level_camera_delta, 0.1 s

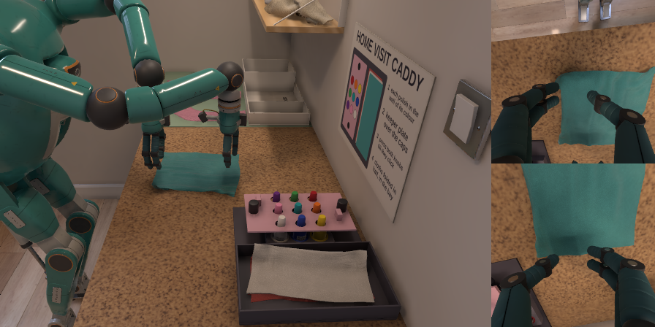R -30 551 945, 0 100 4, 9 -4 99, 42, tips 0 -30 145, 12 29 146, -12 29 147. L -226 549 918, 1 100 -5, 9 5 99, 42, tips 0 30 146, 12 -29 147, -12 -29 147. Base. Camera 1411, 1 52 85, 100 -3 0

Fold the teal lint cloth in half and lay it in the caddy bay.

R500492517499497500499t500500500i500500500m500500500 L503494520502497500501t500500500i500500500m500500500 B500500500
